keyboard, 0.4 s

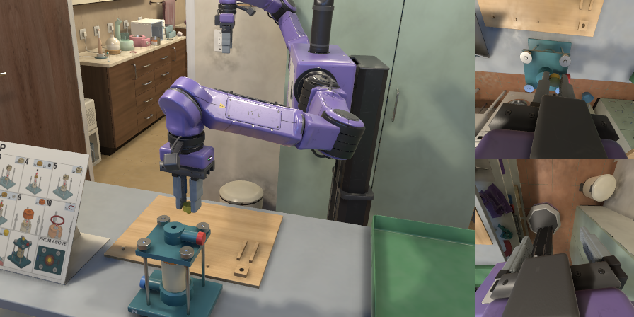R -32 277 1624, 0 100 0, 6 0 100, 94. L -88 437 750, 1 100 1, 93 0 -36, 22. Base. Camera 676, 1 41 91, 100 -3 0

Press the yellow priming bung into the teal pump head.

L> a16 f4 s11 x22
